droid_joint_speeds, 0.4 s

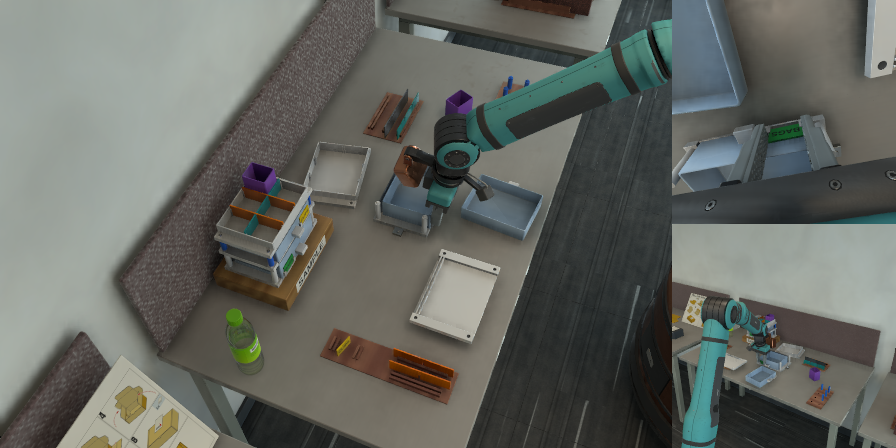R joints -39 23 101 -3 50 20, 675 483 677, 10 4 -99, -35 94 0, 37. Camera 94 1246 1860, 48 -39 -78, -70 -71 -8

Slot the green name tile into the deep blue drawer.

[0.00, 0.00, 0.00, 0.00, -0.01, 0.00, 0.57]
